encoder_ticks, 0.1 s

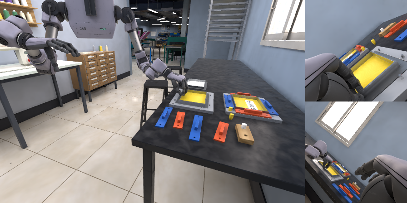R joints 21 10 117 78 -92 -40, 487 -92 1034, 11 55 -83, 17 81 56, 96, tips 15 -12 123, 26 105 124, 5 106 125, -16 106 122, -40 102 103. L joints -7 19 99 -30 -58 63, 468 481 832, 24 26 -93, -65 -67 -36, 0, tips 16 -40 124, 21 -57 126, 5 -55 126, -12 -43 56, -28 -40 51. Torso joints 450. Base. Camera 1203 101 1132, -88 24 -40, 26 97 2
2284,2166,3384,2938,1001,1595,96,15,-12,123,26,105,124,5,106,125,-16,106,122,-40,102,103,1972,2268,3180,1704,1386,2762,0,16,-40,124,21,-57,126,5,-55,126,-12,-43,56,-28,-40,51,450,0,0,2048

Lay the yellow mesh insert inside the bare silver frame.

2284,2166,3384,2938,1001,1595,96,15,-12,123,26,105,124,5,106,125,-16,106,122,-40,102,103,1972,2272,3195,1711,1373,2755,0,16,-41,124,21,-55,126,5,-54,125,-12,-42,56,-27,-39,51,450,0,0,2048
